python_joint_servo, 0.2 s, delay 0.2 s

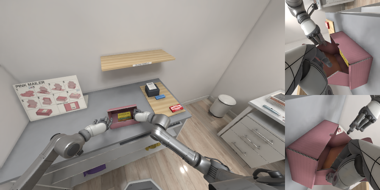R joints 10 23 -42 119 17 -34 -70, 584 -23 112, 93 15 -34, -16 99 0, 0, tips 17 43 133, 18 57 133, 7 48 68, -11 47 60. L joints -5 43 -13 123 -131 31 96, 517 203 128, 90 8 -42, -9 100 0, 55, tips 11 -2 134, 16 -99 136, 7 -47 80, -11 -44 71. Torso joints 777. Base. Head -7 42. Camera 134 -11 682, 73 -9 -67, -12 -99 0
right.servo_j([0.166, 0.401, -0.726, 2.069, 0.298, -0.593, -1.226])
right.gripper.move(0.000)
right.move_thumb(0.017, 0.043, 0.133)
right.move_index(0.018, 0.057, 0.133)
right.move_middle(0.007, 0.048, 0.068)
right.move_ring(-0.011, 0.047, 0.060)
left.servo_j([-0.093, 0.745, -0.225, 2.146, -2.279, 0.549, 1.683])
left.gripper.move(0.055)
left.move_thumb(0.011, -0.002, 0.134)
left.move_index(0.016, -0.099, 0.136)
left.move_middle(0.007, -0.047, 0.080)
left.move_ring(-0.011, -0.044, 0.071)
torso.move(0.777)
base.move(0.000, 0.000, 0.000)
head.move(-0.120, 0.739)

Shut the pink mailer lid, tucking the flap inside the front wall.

right.servo_j([0.167, 0.401, -0.726, 2.068, 0.299, -0.594, -1.226])
right.move_thumb(0.014, 0.058, 0.127)
right.move_index(0.020, 0.045, 0.127)
right.move_ring(-0.011, 0.046, 0.060)
left.servo_j([0.084, 1.008, -0.315, 1.932, -1.688, 0.612, 1.535])
left.move_index(0.016, -0.100, 0.136)
left.move_middle(0.007, -0.047, 0.079)
left.move_ring(-0.011, -0.043, 0.071)
head.move(-0.117, 0.740)
